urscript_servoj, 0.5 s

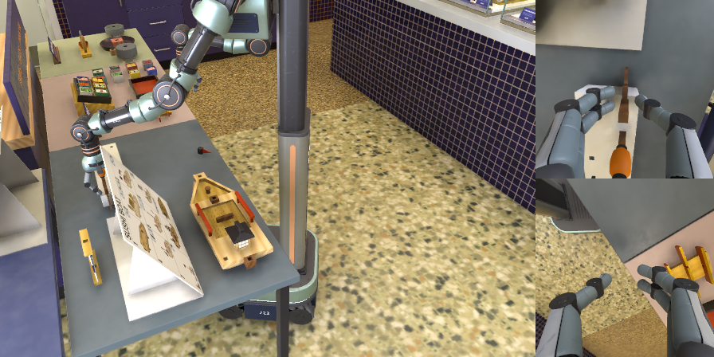R joints -9 8 109 8 -100 2, 365 -271 169, -1 0 -100, 100 2 0, 35, tips 0 -27 145, 12 25 146, -12 25 146. L joints 27 8 46 5 -77 -155, 515 331 71, -7 5 -100, 86 51 -4, 27, tips 0 23 145, 12 -22 146, -12 -22 147. Torso joints 928. Base. Camera -201 1505 1024, 10 -80 -59, -99 -11 -2
servoj([-0.1643, 0.1425, 1.9094, 0.1476, -1.7446, 0.0282]) # right
rq_move(184) # right
set_thumb([0.000, -0.027, 0.145]) # right
set_index([0.012, 0.025, 0.146]) # right
set_middle([-0.012, 0.025, 0.146]) # right
servoj([0.4655, 0.1457, 0.7985, 0.0786, -1.3377, -2.7008]) # left
rq_move(200) # left
set_thumb([0.000, 0.023, 0.145]) # left
set_index([0.012, -0.022, 0.146]) # left
set_middle([-0.012, -0.022, 0.147]) # left
set_torso([0.928])
set_base([0.000, 0.000, 0.0000])

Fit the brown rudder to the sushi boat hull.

servoj([0.4665, 0.1636, 0.7832, 0.1359, -1.3203, -2.7369]) # left
set_middle([-0.012, -0.021, 0.146]) # left
